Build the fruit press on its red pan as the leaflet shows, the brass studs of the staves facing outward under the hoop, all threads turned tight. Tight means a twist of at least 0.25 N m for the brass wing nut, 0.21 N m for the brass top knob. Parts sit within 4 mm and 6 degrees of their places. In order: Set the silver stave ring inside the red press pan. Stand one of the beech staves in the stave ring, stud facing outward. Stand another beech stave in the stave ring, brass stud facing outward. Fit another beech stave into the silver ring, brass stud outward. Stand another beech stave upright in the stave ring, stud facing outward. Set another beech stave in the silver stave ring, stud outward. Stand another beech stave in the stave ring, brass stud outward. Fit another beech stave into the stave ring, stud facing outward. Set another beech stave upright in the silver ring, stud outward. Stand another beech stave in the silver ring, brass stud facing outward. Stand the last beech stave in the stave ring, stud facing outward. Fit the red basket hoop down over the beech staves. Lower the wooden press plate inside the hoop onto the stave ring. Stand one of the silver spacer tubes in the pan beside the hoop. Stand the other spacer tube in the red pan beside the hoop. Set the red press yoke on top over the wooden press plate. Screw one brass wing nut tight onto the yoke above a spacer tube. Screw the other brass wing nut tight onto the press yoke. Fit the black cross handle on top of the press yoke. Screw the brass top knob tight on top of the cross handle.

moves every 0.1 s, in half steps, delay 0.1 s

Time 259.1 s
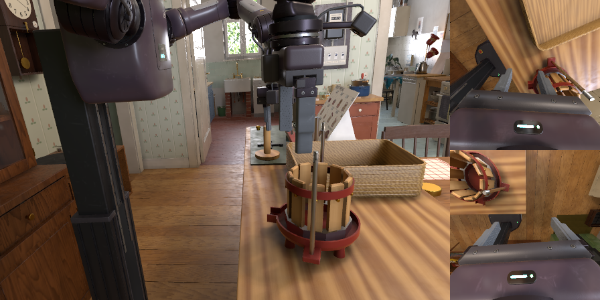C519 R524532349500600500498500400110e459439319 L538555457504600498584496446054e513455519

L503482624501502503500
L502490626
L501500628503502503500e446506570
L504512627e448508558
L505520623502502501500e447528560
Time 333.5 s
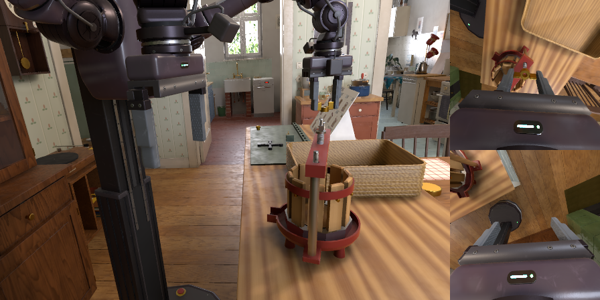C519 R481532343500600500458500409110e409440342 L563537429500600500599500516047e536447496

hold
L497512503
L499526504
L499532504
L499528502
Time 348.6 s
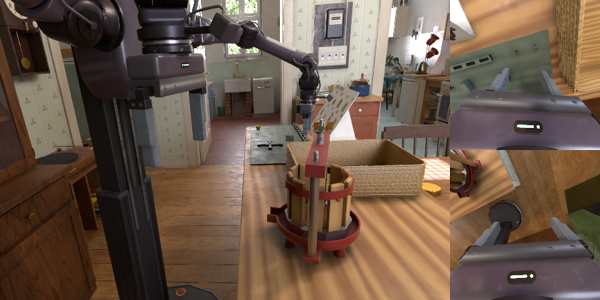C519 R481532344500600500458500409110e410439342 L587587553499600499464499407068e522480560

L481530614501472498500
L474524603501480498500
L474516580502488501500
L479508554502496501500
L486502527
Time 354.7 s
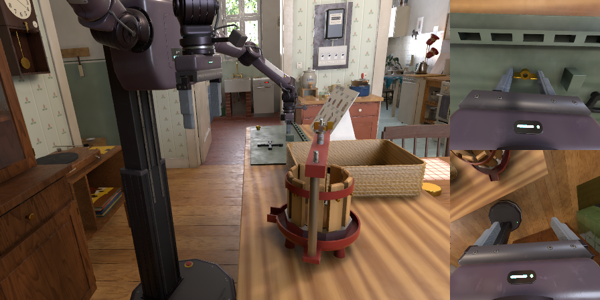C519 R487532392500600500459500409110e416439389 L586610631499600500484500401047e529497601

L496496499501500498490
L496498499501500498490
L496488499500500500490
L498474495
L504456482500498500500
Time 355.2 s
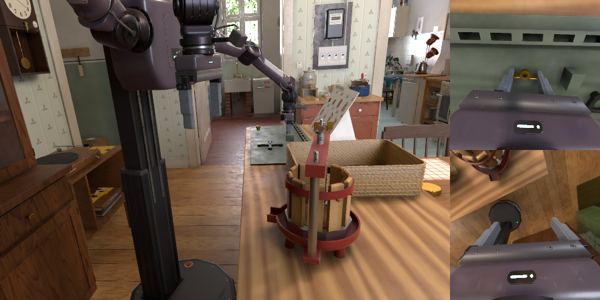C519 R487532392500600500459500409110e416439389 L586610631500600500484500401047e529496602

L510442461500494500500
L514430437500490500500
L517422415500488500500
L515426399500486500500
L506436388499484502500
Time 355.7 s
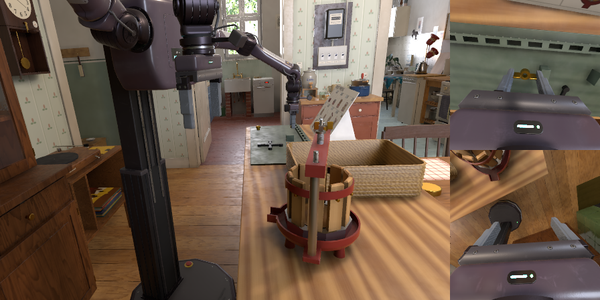C519 R487532392500600500459500409110e416439389 L590594618500600500491500400047e526484608

L493452381499482502500
L480468376500480500500
L467480378500480500500e508490494
R496498501 L456484378500480500500
L447480381500478500500
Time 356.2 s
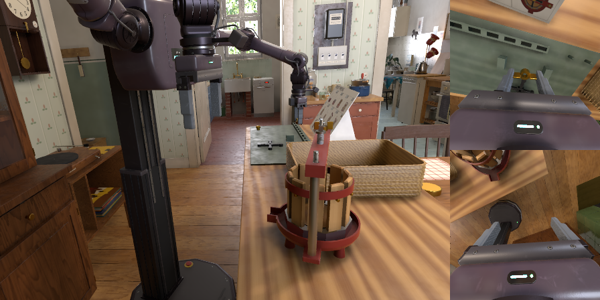C519 R488532391500600500459500409110e416439389 L587582585500600501508501400047e525480609

L436476388499476502500
L431468395497476501500
L426462397498476499500
L423462400500478500500e522490480
L422464402499480502500
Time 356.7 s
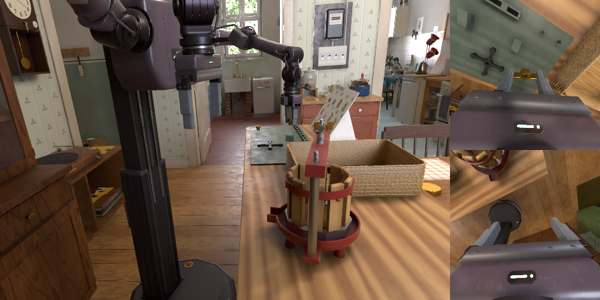C519 R487532391500600500459500409110e416439389 L570575554500600500530500405047e526479608

L427466406499482502500
Re504498499 L431470414499488502500e537488456
L445476434500492500500e532474456
L463482455e525470464
L477488475e516478474
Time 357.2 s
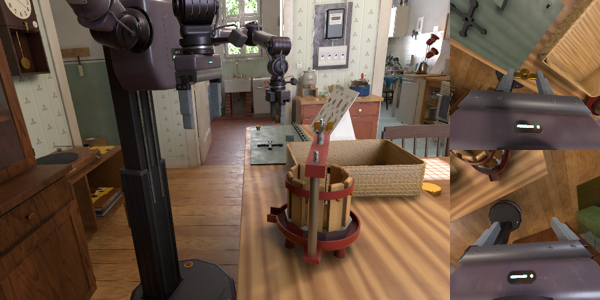C519 R487532391500600500459500409110e416439389 L551566530500600500543500410047e534475598

L490494492e507494486
Le503498499
hold
L499500502
hold
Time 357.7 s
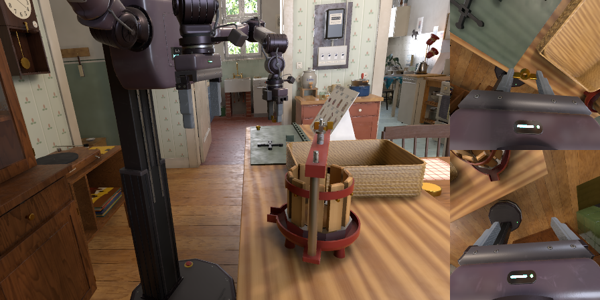C519 R487532391500600500459500409110e416438389 L548565527500600500543500410047e536472595

hold
hold
B502495500
B506486500
B510475500
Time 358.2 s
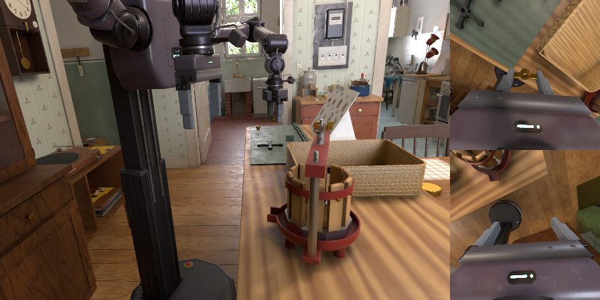C519 R487532391500600500459500409110e416438388 L548565526500600500543500410047e536472595

B513466500
B516458499
B519452499
B521448499
B522445500
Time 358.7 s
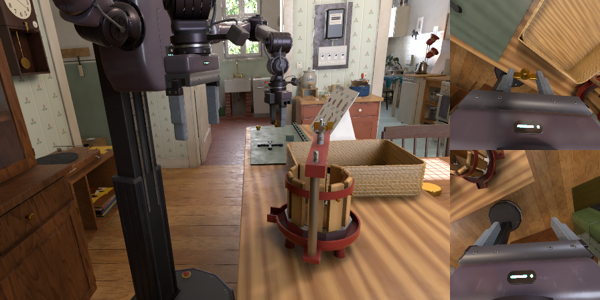C519 R486532369500600500459500409110e415439367 L547565504500600500543500410047e536472573

B522444500
B521446499
B520449499
B519452499
B517458499
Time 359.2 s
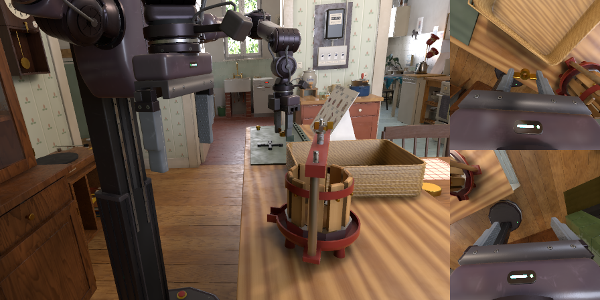C519 R484532336500600500459500409110e413438334 L546565471500600500543500410047e534472540

B514466500
B510475500
B506485500
B502494500
hold
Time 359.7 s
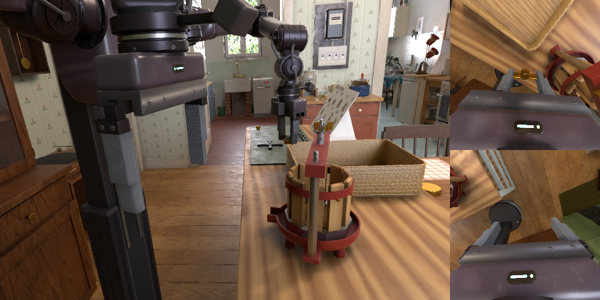C519 R483533317500600500458500409110e412438316 L545565452500600501542501409047e533472522

hold
hold
hold
hold
hold
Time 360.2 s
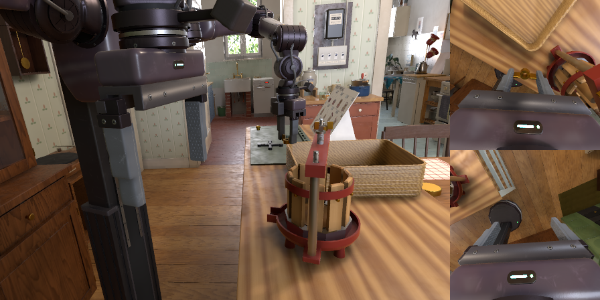C519 R483532319500600500458500409110e412438316 L545565454500600500543500410047e533472522

hold
hold
hold
L493494489500496500500
L487488472500490500500e516486472
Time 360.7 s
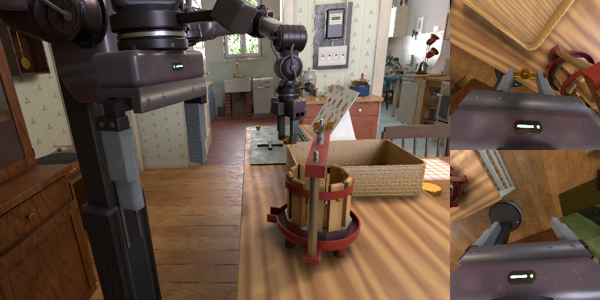C519 R483532318500600500458500409110e412438316 L545565453500600500543500409047e533472522

L475478451500482500500e524470449
L467468431500476500500e529458430
L465462413500474500500e530446409
L470456400500476500500e526448397
L480454395500480500500e516448389
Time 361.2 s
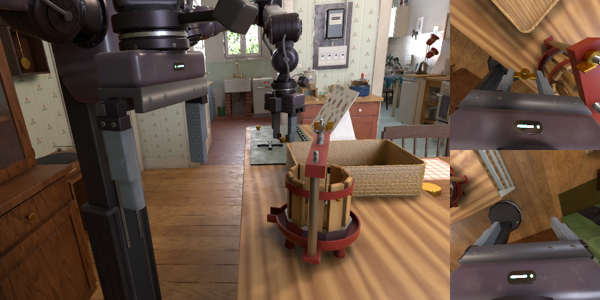C519 R483532318500600500458500409110e412438316 L538558437500600500558500419047e539463506

L493454394500486500500e505454389
L502456393500490500500e499468396
L506456392497490501500e490470397
L511456391498490499500e479466397
L514458395498492499500e474476400
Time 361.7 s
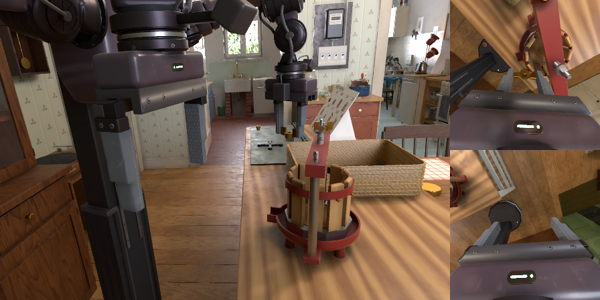C519 R483532318500600500458500409110e412438316 L536546407500600501569501427047e540451476

L513460397498494499500e472490401
L514464401498494499500e461488401
L512472417500494500500e455486412
L511478438498494499500e463494432
L506494464
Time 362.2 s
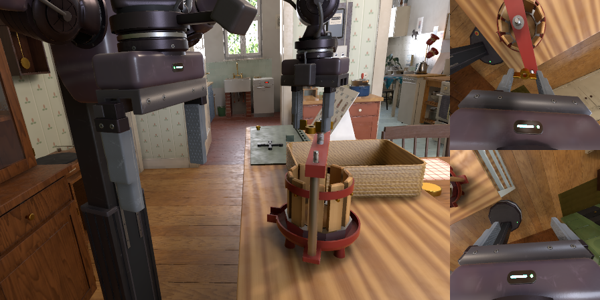C519 R483532317500600500458500409110e412438316 L540536378499600501574501432047e530446450

L503508486
L501508498
hold
hold
hold
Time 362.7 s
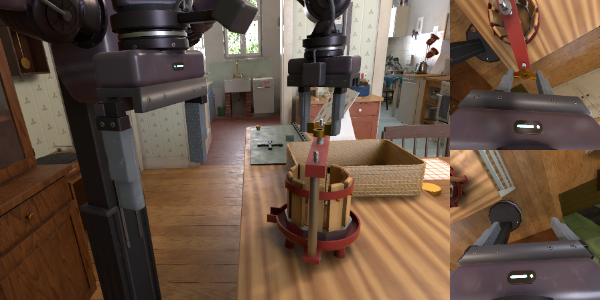C519 R483532318500600500459500409110e412438316 L541537372500600500574500433047e527447445

hold
hold
L500500506
L501500509
L499500508
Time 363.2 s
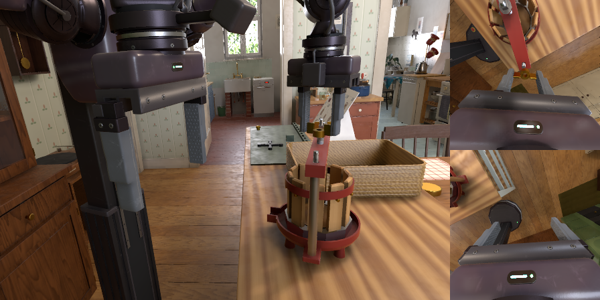C519 R483532318500600500458500409110e412438316 L541537372500600500574500433047e527447445

hold
hold
L495510502
L494524504
L494530504
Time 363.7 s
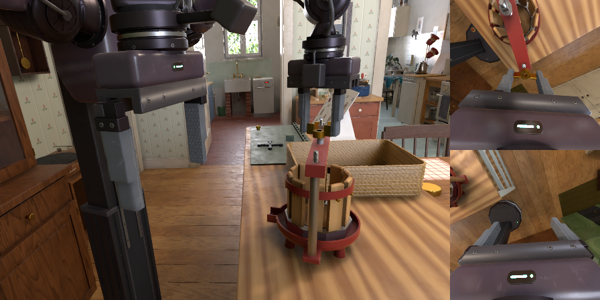C519 R483532318500600500458500409110e412438316 L541538373500600500575500433047e528447445

L495526502
L495520502
L497512503
L496508505
L498508506
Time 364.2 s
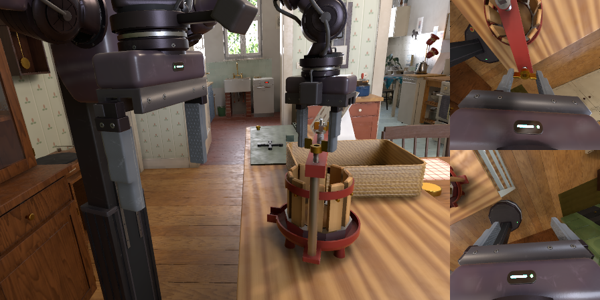C519 R483532318500600500458500409110e412438316 L540545373500600500575500433047e529451444

hold
L499500504
hold
hold
L499510504
L499518504501508498500
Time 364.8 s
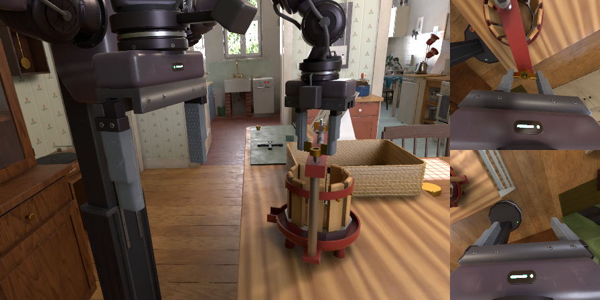C519 R483532318500600500458500409110e412438316 L540546373500600500575500433047e529452444

L499514502500546500500
L499504504502586501500
L499504504500606500500e478474484
L499504504500610500500
L499504504500610500500e484488486
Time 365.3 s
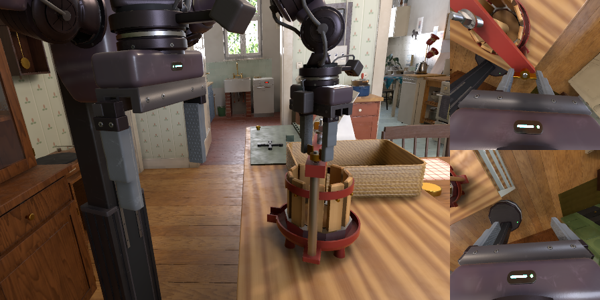C519 R483532318500600500458500409110e412438316 L540548372500600500518500402047e526447442

L497504503500610500500e494502492
L497504503500610500500e498506493
L497504503500604500500
L497504503500564500500e494500492
L499504504500522500500
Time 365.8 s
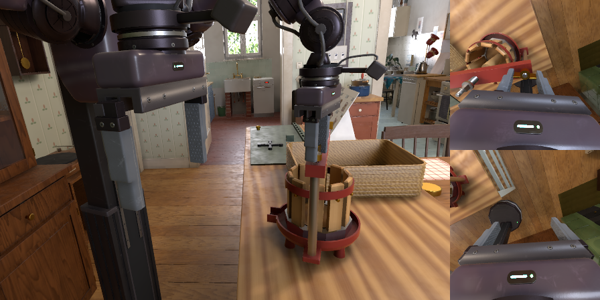C519 R483532318500600500458500409110e412438316 L540548372500600500433500426047e524446441

hold
hold
L499504504500500500511
hold
hold
hold
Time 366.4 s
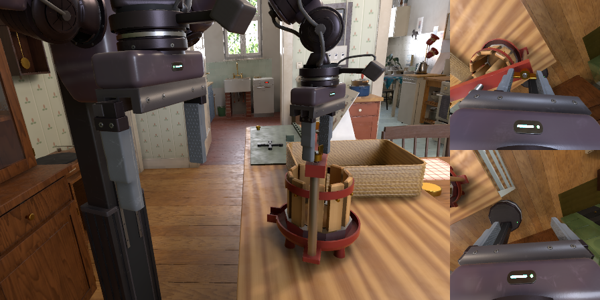C519 R483532318500600500458500409110e412438316 L540549372500600500426500433053e525446441

L496498505
L487488519
L481480536
L496484547
L516494550
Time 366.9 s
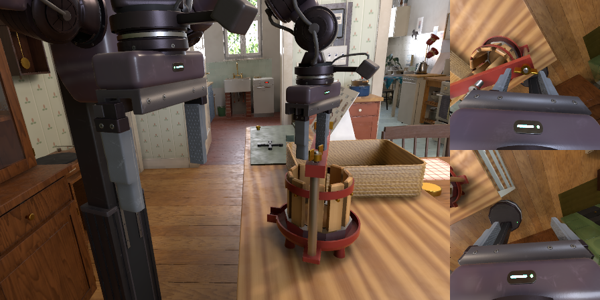C519 R483532318500600500458500409110e412438316 L538547377500600500426500433058e527442447

L531500539
L539500520
L542500506
L539498493
L529498478e499528472
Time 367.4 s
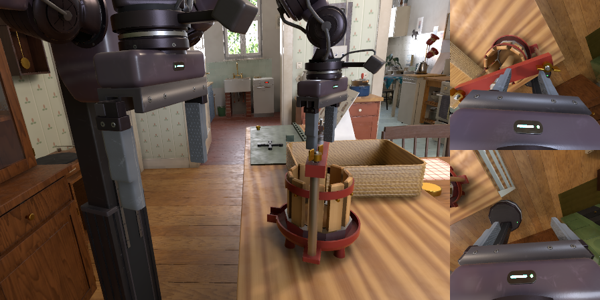C519 R483532318500600500458500409110e412438316 L547547383500600500426500433058e529442451

L520498469e496532464
L503500463
L485500465
L466498477
L455498490
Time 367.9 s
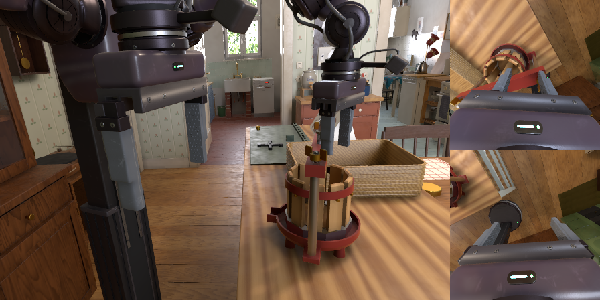C519 R483532318500600500459500409110e412438316 L550547375500600501426500433057e526447442

L452498509
L460498528
L476500544
L499500551
L521500542
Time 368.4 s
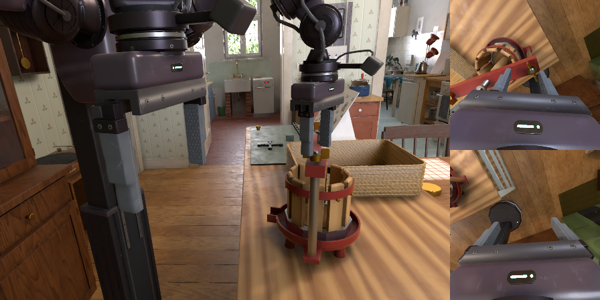C519 R483532317500600500458500409110e412439316 L541547378501600500426500433058e528445448

L535500527
L543500509
L542500489
L527498471
L511498462
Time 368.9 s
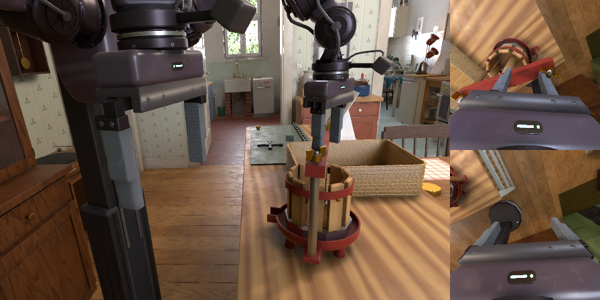C519 R483532318500600500458500409110e412438316 L550547382499600500426499433058e530446450

L489498460
L471500468
L459498485
L453498502
L460498524
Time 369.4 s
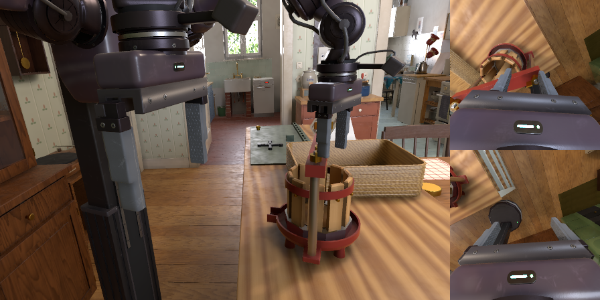C519 R483532318500600500459500409110e412438316 L547547373500600500426500433057e526448442

L471500541
L490500547
L511500546
L530500534
L543500517
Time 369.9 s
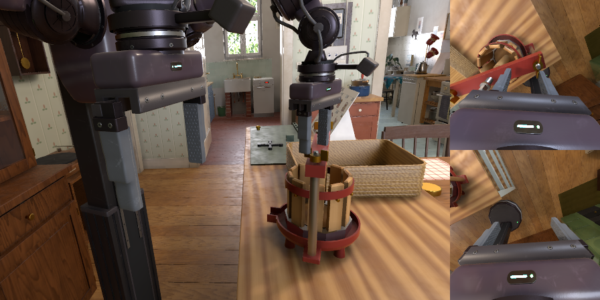C519 R483532318500600500458500409110e412438316 L542547381500600499426500433058e530445451

L544498496
L535498479
L519500464
L498500459
L478498467
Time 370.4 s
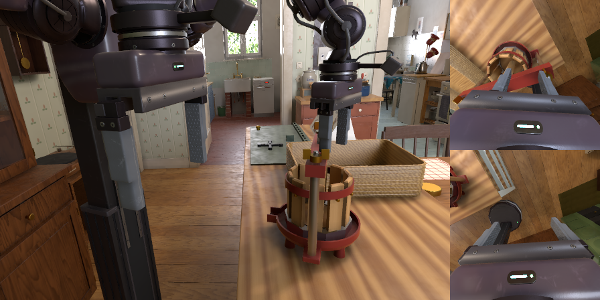C519 R483532318500600500458500409110e412438316 L551547379500600500426500433057e529448447

L466498477
L456498493e492494493
L453498513
L463498532
L478500543
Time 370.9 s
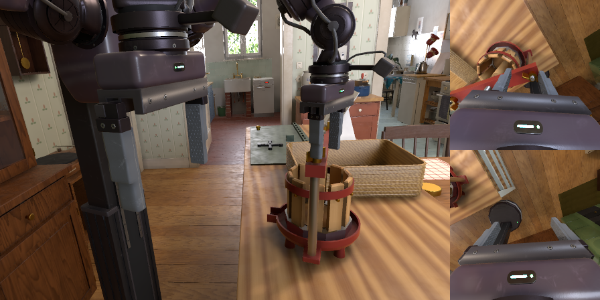C519 R483532317500600500458500409110e412439316 L544547374500600500426500432057e527447444

L502500547
L521498542
L536500525
L544500507
L541500487
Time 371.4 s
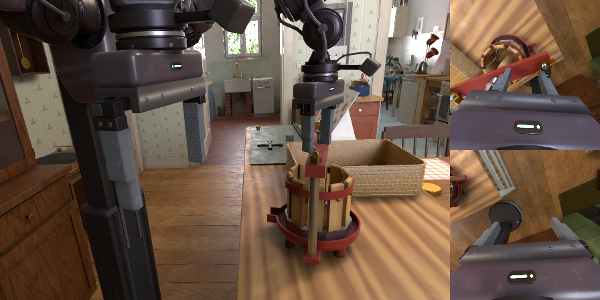C519 R483532318500600500458500409110e412438316 L545547383500600500426500433058e530445452

L528498470
L509498463
L488500462
L470500472
L458498481
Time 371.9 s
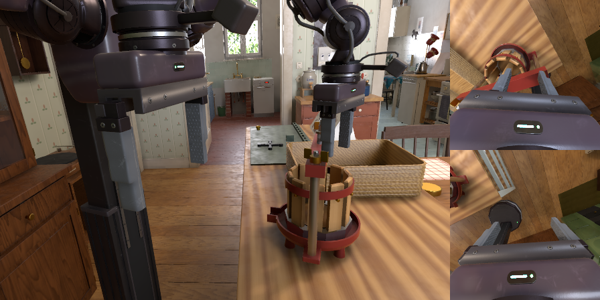C519 R483532318500600500458500409110e412439316 L551548376500600501426500433057e527449444

L458498481
L464500483
L470508500
L478512515
L490508518
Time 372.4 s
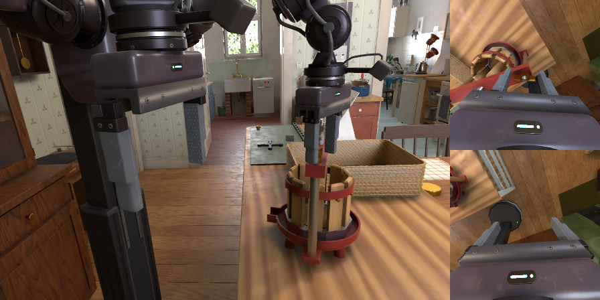C519 R483532317500600500458500409110e412439316 L541549371500600500426500433058e526449441

hold
hold
hold
hold
hold
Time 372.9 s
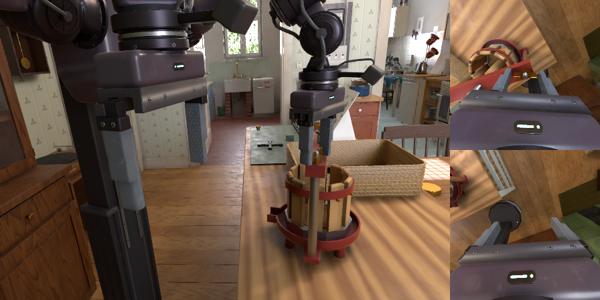C519 R483532318500600500458500409110e412439316 L540550372500600500426500433058e527449442

L499500504500500500460
L501500504500500500460
L499498504500500500460
hold
L497498503498500499460
